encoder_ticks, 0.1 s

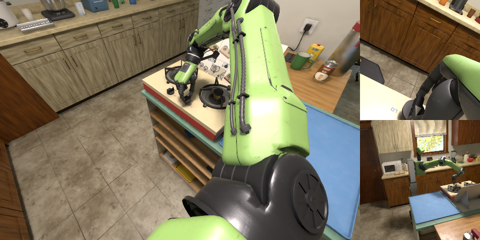R joints -55 130 64 82 58, 441 -433 976, -16 4 -99, 2 100 3, 17, tips 16 25 124, 17 69 125, 6 45 63, -10 43 56. Torso joints 660. Base. Head -45 50. Camera 105 -55 1411, 46 -45 -77, -71 -71 0
1421,3530,2774,2981,2705,17,16,25,124,17,69,125,6,45,63,-10,43,56,660,0,0,2048,1538,2616

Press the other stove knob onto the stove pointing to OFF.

1415,3531,2777,2972,2701,2,19,59,111,20,35,111,6,45,63,-10,43,56,660,0,0,2048,1538,2616
